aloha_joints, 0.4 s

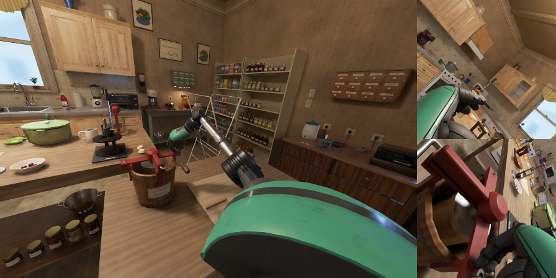R joints 62 62 -20 50 82 -80 -80, 550 -600 1059, 28 -24 -93, 67 74 1, 17, tips 15 30 125, 24 61 126, 7 62 126, -10 40 66, -21 39 60. L joints 18 -4 13 134 13 -45 67, 529 255 1245, 83 -54 9, -51 -82 -25, 96, tips 15 12 123, 21 -106 124, 4 -106 125, -13 -107 122, -28 -104 102. Torso joints 282. Base. Head -60 18. Camera 76 -81 1385, 45 -82 -35, -86 -50 7
[0.307, -0.078, 0.223, 2.342, 0.229, -0.783, 1.164, 1.00, 0.015, 0.012, 0.123, 0.021, -0.106, 0.124, 0.004, -0.106, 0.125, -0.013, -0.107, 0.122, -0.028, -0.104, 0.102, 1.087, 1.074, -0.347, 0.881, 1.427, -1.396, -1.396, 0.18, 0.015, 0.030, 0.125, 0.024, 0.061, 0.126, 0.007, 0.062, 0.126, -0.010, 0.040, 0.066, -0.021, 0.039, 0.060, 0.282, 0.000, 0.000, 0.000, -1.048, 0.320]

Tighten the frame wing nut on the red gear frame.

[0.306, -0.078, 0.221, 2.338, 0.229, -0.779, 1.163, 1.00, 0.015, 0.012, 0.123, 0.021, -0.106, 0.124, 0.004, -0.106, 0.125, -0.013, -0.107, 0.122, -0.028, -0.104, 0.102, 1.008, 1.131, -0.428, 1.107, 1.126, -1.247, -0.322, 0.00, 0.016, 0.038, 0.122, 0.023, 0.056, 0.124, 0.006, 0.059, 0.124, -0.010, 0.040, 0.063, -0.021, 0.039, 0.057, 0.283, 0.000, 0.000, 0.000, -1.046, 0.320]
